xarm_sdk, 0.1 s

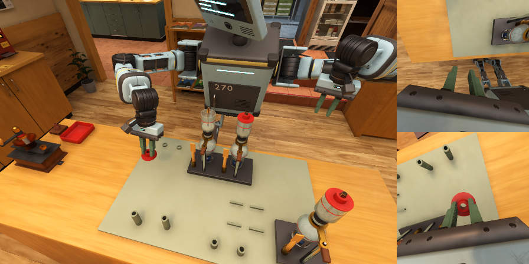R 584 -269 203, 27 -3 -96, -10 -99 0, 25. L 372 331 340, 0 0 -100, -30 -95 0, 26. Base. Camera 1006 38 750, -71 -18 -68, -24 97 -1
right.set_servo_cartesian([583.9, -268.9, 203.2, -179.9, -15.5, -5.8])
right.set_gripper_position(194)
left.set_servo_cartesian([371.6, 331.5, 339.9, 179.7, 0.0, -17.6])
left.set_gripper_position(204)
base.move(0.0, 0.0, 0.0)

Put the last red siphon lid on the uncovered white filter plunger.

right.set_servo_cartesian([558.3, -234.5, 239.2, -179.9, -15.5, -2.3])
right.set_gripper_position(1)
left.set_servo_cartesian([371.7, 331.4, 340.1, 179.7, 0.0, -17.6])
